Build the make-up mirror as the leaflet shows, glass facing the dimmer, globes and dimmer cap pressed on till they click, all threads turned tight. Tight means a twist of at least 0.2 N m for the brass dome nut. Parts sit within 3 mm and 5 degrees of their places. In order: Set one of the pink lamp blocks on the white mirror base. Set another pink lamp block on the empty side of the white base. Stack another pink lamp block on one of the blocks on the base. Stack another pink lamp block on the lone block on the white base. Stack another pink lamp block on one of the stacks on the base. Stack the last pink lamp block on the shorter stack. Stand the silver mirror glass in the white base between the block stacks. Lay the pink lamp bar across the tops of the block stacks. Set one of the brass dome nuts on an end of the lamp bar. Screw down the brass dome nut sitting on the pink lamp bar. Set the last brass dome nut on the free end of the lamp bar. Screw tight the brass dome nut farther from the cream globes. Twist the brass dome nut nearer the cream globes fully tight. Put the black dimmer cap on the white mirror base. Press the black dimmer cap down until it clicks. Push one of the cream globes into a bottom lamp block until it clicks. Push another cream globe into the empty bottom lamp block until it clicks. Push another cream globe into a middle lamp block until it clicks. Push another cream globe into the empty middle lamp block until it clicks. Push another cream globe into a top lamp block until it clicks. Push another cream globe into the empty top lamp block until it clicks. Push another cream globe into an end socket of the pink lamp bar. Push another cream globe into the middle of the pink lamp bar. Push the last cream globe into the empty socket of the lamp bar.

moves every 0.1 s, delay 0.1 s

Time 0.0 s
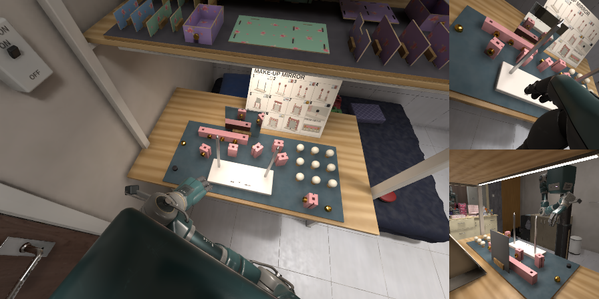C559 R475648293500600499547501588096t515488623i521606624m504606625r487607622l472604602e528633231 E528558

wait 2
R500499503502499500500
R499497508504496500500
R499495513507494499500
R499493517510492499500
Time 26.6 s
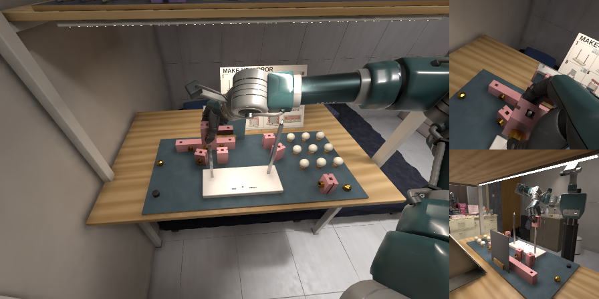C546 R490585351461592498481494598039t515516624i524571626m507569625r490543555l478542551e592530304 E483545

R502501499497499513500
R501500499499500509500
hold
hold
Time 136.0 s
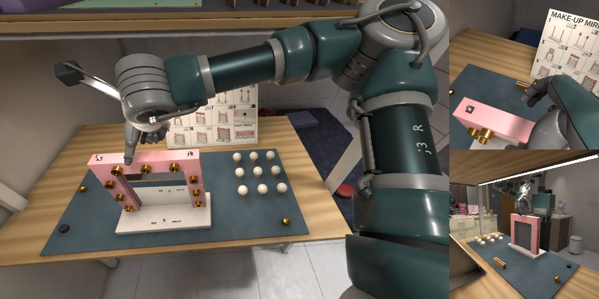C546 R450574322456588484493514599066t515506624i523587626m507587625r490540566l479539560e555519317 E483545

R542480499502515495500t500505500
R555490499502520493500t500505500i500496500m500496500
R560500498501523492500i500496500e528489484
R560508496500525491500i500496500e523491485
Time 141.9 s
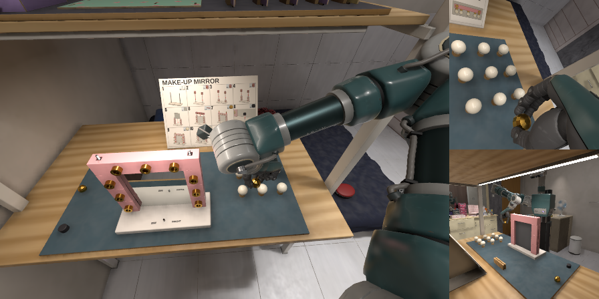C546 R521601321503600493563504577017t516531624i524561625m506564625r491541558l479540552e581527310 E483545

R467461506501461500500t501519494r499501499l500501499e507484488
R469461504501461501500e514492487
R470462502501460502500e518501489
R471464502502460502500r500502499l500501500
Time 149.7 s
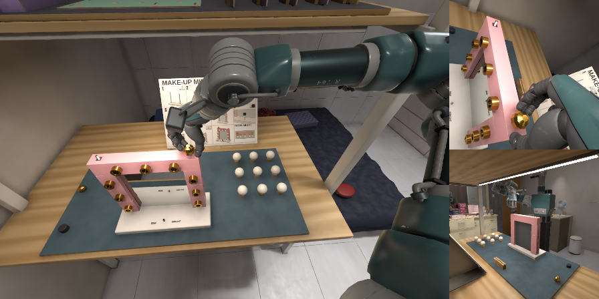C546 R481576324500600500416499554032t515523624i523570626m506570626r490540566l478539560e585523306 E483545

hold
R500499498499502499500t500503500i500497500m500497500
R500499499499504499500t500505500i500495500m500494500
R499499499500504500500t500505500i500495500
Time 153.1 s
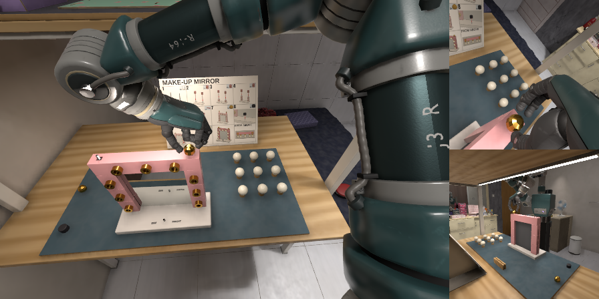C546 R481572324499600499584501555029t514525624i524570625m506569625r490540558l478541552e537499304 E483545

R500500497500447500500r500500504l500499503
R501499498500448500500r500500502l500500502
R501499498500448500500r500500502
R501500498500448500500r500500502
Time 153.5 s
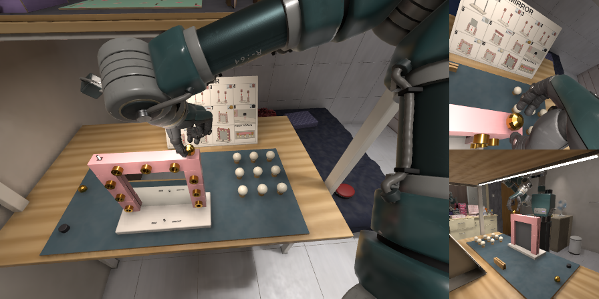C546 R482572324500600499522501598032t514524624i524570625m506570625r490540563l478540556e553500304 E483545

R500500499500448500500r500500502l500500502
R500502499500447500500r500500502e552535501
R500504500500448500500
R499507500500454501500l501500501
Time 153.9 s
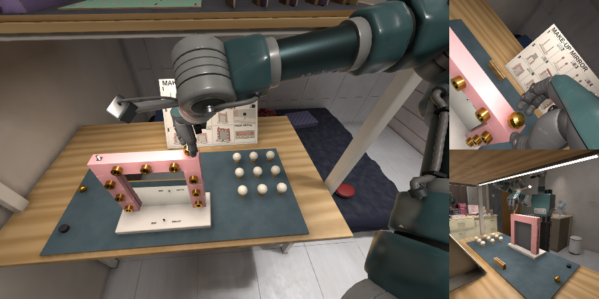C546 R482573323501600499448501585032t514524624i524571625m506570625r490540565l478540558e575512306 E483545

R499509501500463501500
R498507500500478501500
R499503499l500499501
R499500498500498500500
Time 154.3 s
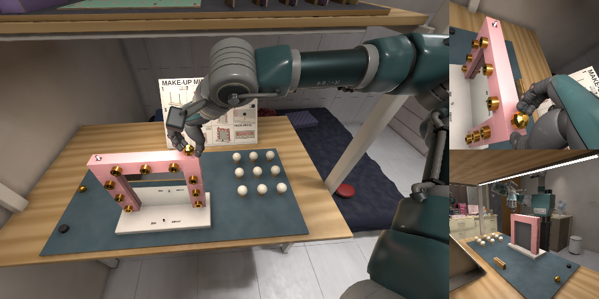C546 R481576324499600500416500554032t514524624i524571625m506570625r490540566l479540559e585524306 E483545

hold
hold
hold
hold
R499500500500503500500t501503500i500496500m500496500e500496498
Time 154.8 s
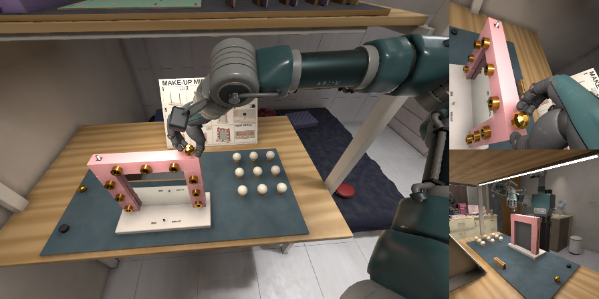C546 R482576324500600500416500554032t514524624i524571625m506570625r490540566l478539560e585524307 E483545

R499500500500505500500t501509500i500490500m500495500
R499500499500504500500i500495500
R500500498500505499500t500503500i500499500m500495500
R501500498500516499500t500498500i500501499m500495500
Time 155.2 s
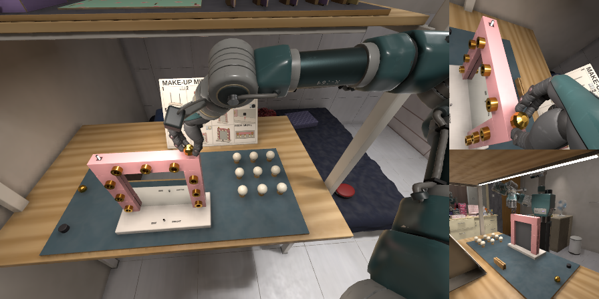C546 R482576324499600499419500558021t515529624i524566626m506565625r490540566l478539560e585522306 E483545

R500500497500529500500t500504499i499494499m500498499
R499500496500542500500t501515496i499489498m500494497r500500498l501501498
R499499496500551499500t502525491i498484495m500489494r500500497l501500497e457466502
R498499497500556499500t503525490i498483494m500487494e445463501
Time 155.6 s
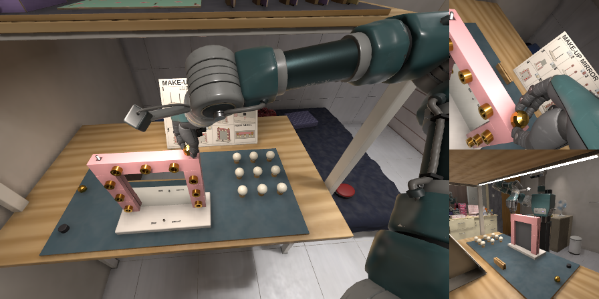C546 R482576324500600499454501589018t515532624i524566626m506564625r490540565l479539559e578516306 E483545

R498499498500559499500t504525490i497483494m499487494r500500497l501500497
R498499498501560499500i497484495m499487495r500500497e438476499
R497499499501560499500l501500498
R498499500500560499500m500488495r500500497l500500498
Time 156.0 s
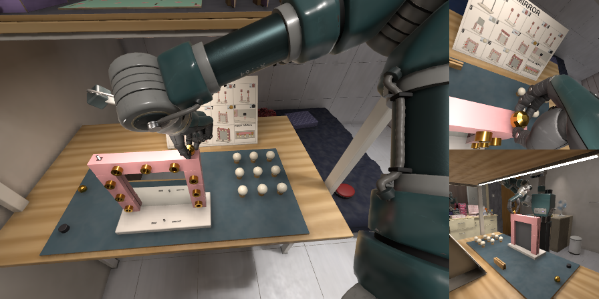C546 R482576324500600499546501589017t514532624i525564625m506563625r490540561l480539555e549502306 E483545

R498499501500561500500e454498500
R498499501500561500500r500501497l500500498
R499499501500560500500t506526490i497486495m499490495l500501498
R500499501500552500500e481508504
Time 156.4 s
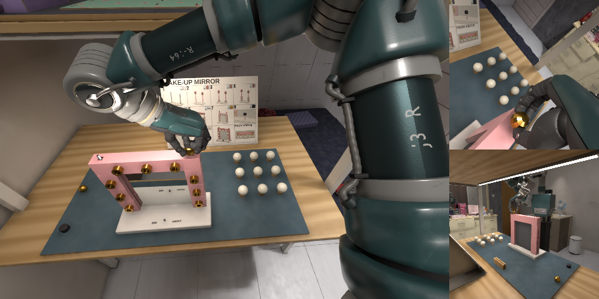C545 R481576324499600500594501533017t513531624i524563625m507563625r491540558l479539553e536502307 E483545

R501499501500542500500t507525491m499490496r499501498
R502499500499526500500
R502499500499511500500i498486496r499501499l500501499
R501499501500503500500
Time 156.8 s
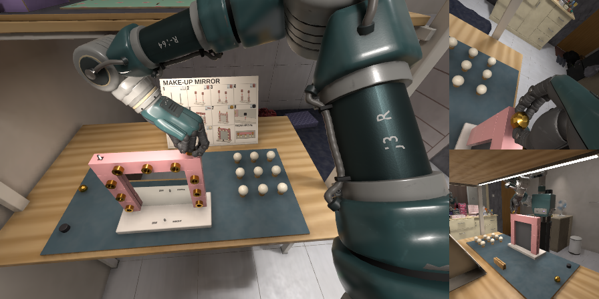C546 R482576324500600499598500482017t513531624i524563625m506562625r490541557l479541552e531504308 E483545

Rt507524491i498487496m500491496r500502499
Rt506521493i498489496m500493497r500501499
R502499500t503509498i499495499m500497499
Rt500499500i500501500m500501500r500499500
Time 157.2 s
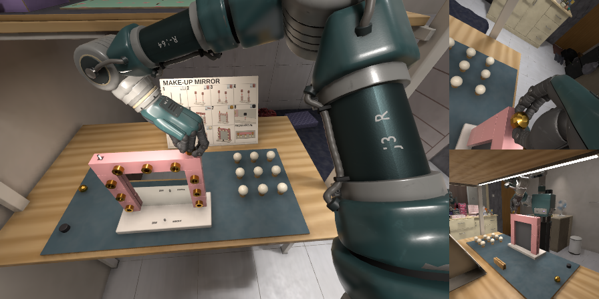C546 R482576324500600500598500481018t513530624i524563626m506562625r490543556l478541551e530504308 E483545

R501494500500490500500
R500488500500477500500t500499500i500502500m500502500e504492494
R499488498500463501500t501500500i500503500m500502500e509490493
R498494496499454500500t500497500i500505500m500504500r500500501l500500501e515492496
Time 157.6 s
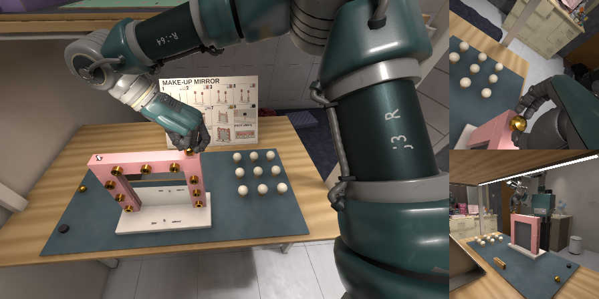C546 R482572324500600500599500511022t513528624i524565626m506565625r490542556l478541551e532501306 E483545

R499499497500449500500t501495500i500505500m500505500r500499504e519488491
R499500498500447500500t501496500m500504500l501498505e525486489
R500499497500447500500r500499507l500499503
R500500497500447500500t501500500l501498504
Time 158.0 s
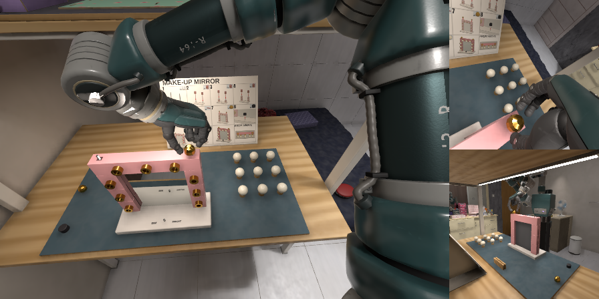C546 R482572324500600499572501570031t514523624i524570626m506569625r490541560l479540554e539498303 E483545

R501500499500448500500t501500500r500500504l501498503
R501500499500448500500m501501500r500500502l501499503
R500499498500447500500r500500502
R500500498500447500500
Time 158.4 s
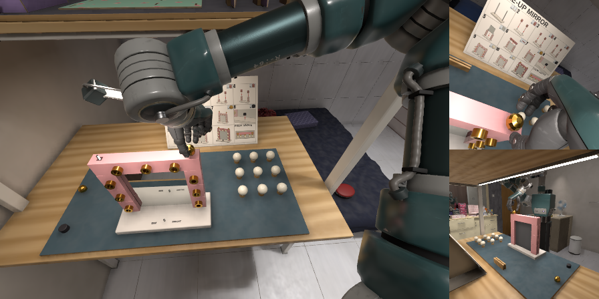C546 R482572324500600499493501600032t515523624i524570626m506570625r490540565l479538558e564505305 E483545

R500502499500448500500l500500501
R500504500500448500500e546537500
R500507501500454501500l500500501e536532498
R499509501500463501500
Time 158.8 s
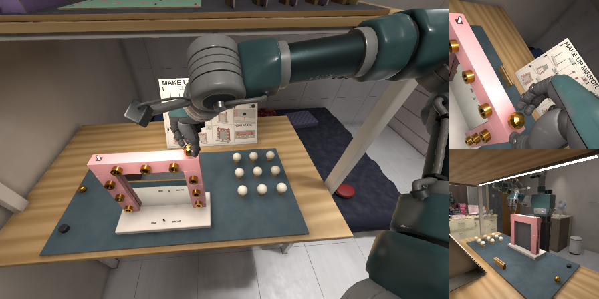C546 R482574324500600500428500570032t515523624i524570626m507571625r490540566l479538559e582519306 E483545

R498507500500478500500
R498503499500491500500
R499500498
hold
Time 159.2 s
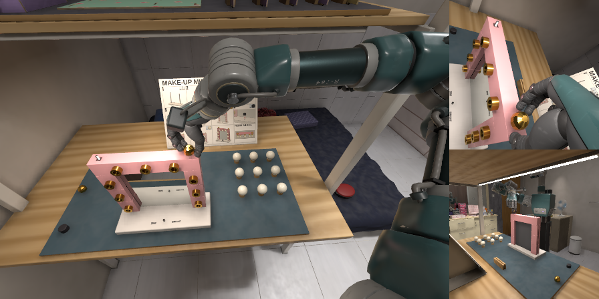C546 R481576324500600500416500554032t515523624i524570626m507571625r490540566l479539559e585523306 E483545

hold
hold
R500500499500503500500t500505500i500494500m500496500
R500499499500504500500m500495500
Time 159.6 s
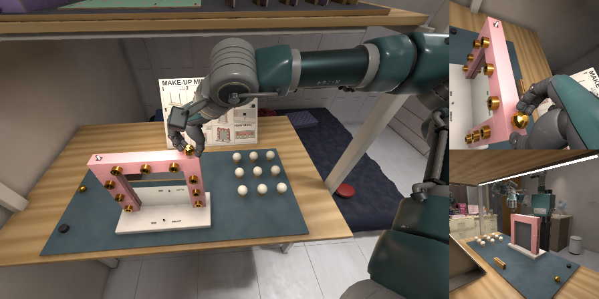C546 R482576324500600500416500555032t515523624i524570626m507571625r490540566l479539559e585523306 E483545

R499499499500504500500t500505500i500493500
R499500498500505500500t500505500i500499499m500495500
R500500497500516500500t500504500m500495500
R501500497500530499500t500500499i499496499m499500500
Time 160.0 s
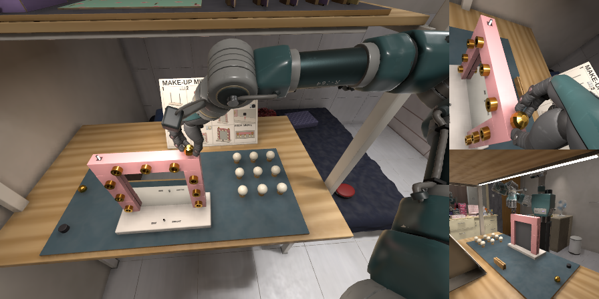C546 R482576324500600499424500565021t515530625i524568626m507565626r490540566l479539559e584521306 E483545

R499500496500542499500t501509497i498489498m499496498r500500499l500501499e471471501
R498500496500550500500t502519493i498485496m499490495r500500497l501501498e458466502
R498500497500556500500t503526490i497482494m500486494l501500497e447466502
R499499498500559499500r500500497l501501497
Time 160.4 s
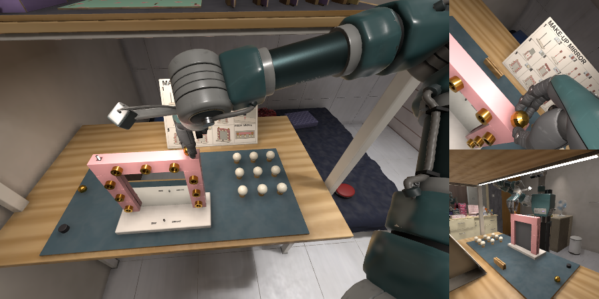C546 R482576324499600499483501598017t514532623i524565626m506564625r490540564l479539557e567508307 E483545

R498499498500560499500r500500497
R498499499500560499500m499489495r500500497l500500498e440484498
R498499500500560499500i498484495r500500497l500500498
R498499500500561499500t505525490r500500497l500500498
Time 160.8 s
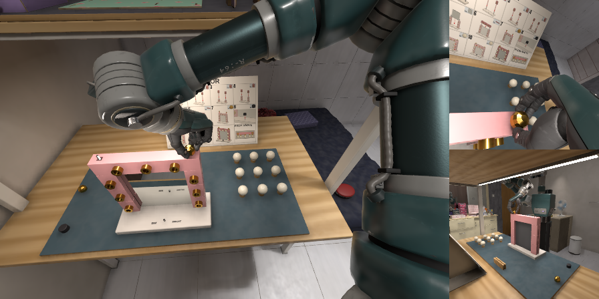C546 R482576324499600499555501583017t514532624i524564625m506563625r490540561l479540555e549502307 E483545

R499499501500561500500e462504502
R500499501500560500500r500501497l500501498
R501499501500552500500
R502499501500542500500
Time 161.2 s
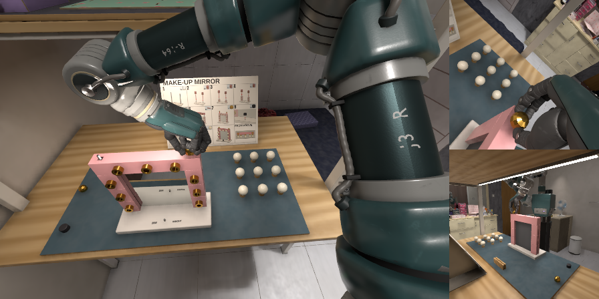C546 R481576324500600500599500513017t513531624i525563625m506563625r490541558l479540552e533503307 E483545

R502499501500526500500e495503502
R502499501500511500500t507526490m500490496r499501499l500501499
hold
hold
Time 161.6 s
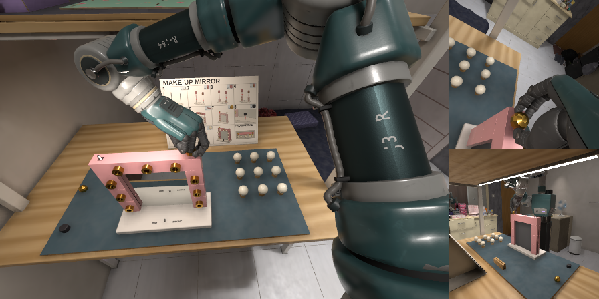C546 R482576324500600500598500481017t512531624i524563625m506563625r490541557l478541551e530504308 E483545

Rt507522492i498489496m499492496r500501500
R502498500500499500500t503509498i499495499m500497499
R501492500500488500500t500499500i500501500m500501500r500499500
R500487500500474501500r500499500
R500489499500460501500t500500499i500502500m500502500
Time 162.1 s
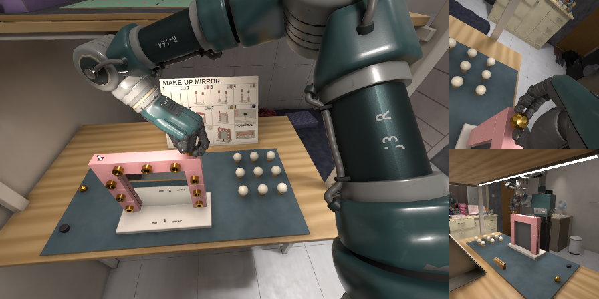C546 R482575324500600500600500492021t513528624i525564626m506564625r490542556l478542551e532503307 E483545

R499496497500451500500t500498500i500503500m500502500e517493495
R499499497500447500500t501494500i500506500m500506500r500500502l500500502e520485488
R499499497500447500500r500499506l500499503e527485488
R500499497500447500500t502496500i499504500r500500505l501497505
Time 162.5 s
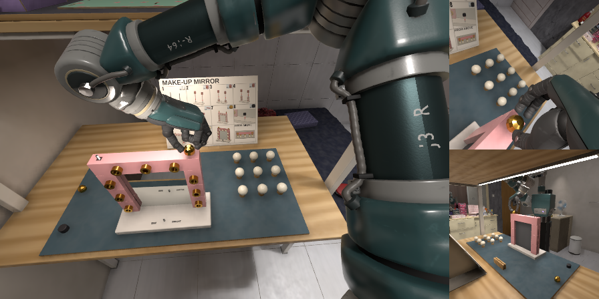C546 R482572324500600499581501559027t513526624i524568625m506568625r490541557l478542552e540497303 E483545

R500501498500447500500r500499503l500499504
R501500499500447500500r500500502
R501500498500447500500r500500502l500500502
R501499498500447500500t500500501r500500502
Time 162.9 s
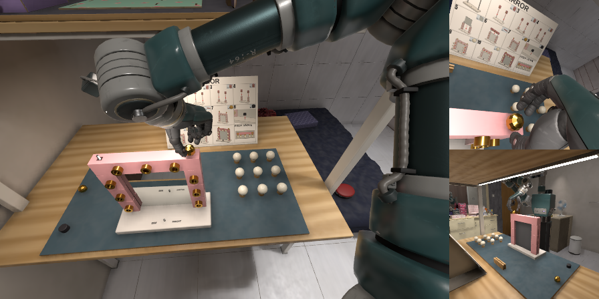C546 R482572324500600499517501599032t515523624i524570625m506570625r490540562l478540556e560503305 E483545

R500500498500447500500r500500502l501500502
R500502499500447500500r500500502
R500505500500449500500r500500502l500500502e542537500
R499508501500456501500e532532499
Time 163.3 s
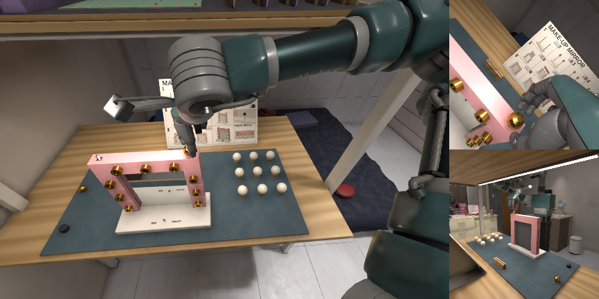C546 R482573323501600499444501583032t515523625i524571625m506570625r490540565l479540558e580517306 E483545

R498509501500465501500r500500501l500499501e520526501
R498507500500480501500
R499502499500493500500
hold
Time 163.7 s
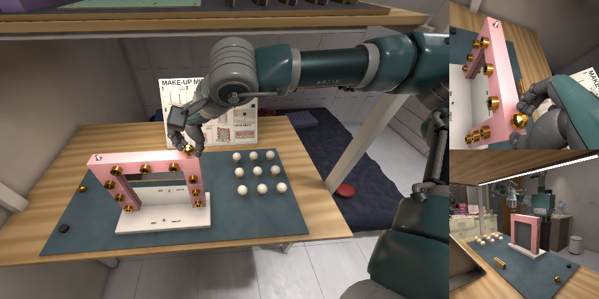C546 R481576324499600500415499553032t515523625i524571625m506570625r490540566l478539560e585524306 E483545

hold
R500500499500502500500t500504500i500497500m500498501
R500500499499504500500t500506500i500495500m500496501
R500500499500504499500t500506500i500495500m500495500
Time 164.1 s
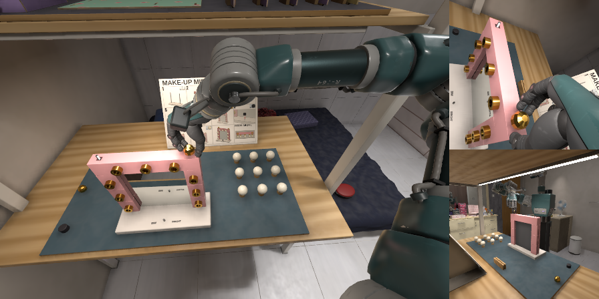C546 R482576324500600500415500553031t515524625i523570625m506570625r490540566l478539560e585523306 E483545

R499499498500505499500t500506500i500499500m500494500
R500499497500514500500t500501499i500498499m500499499
R500500497500526500500t501508497i499495498m500496498r500500499l501500499
R499500497500539500500t502517494i499489497m500491496r500500497l501500497e476475501
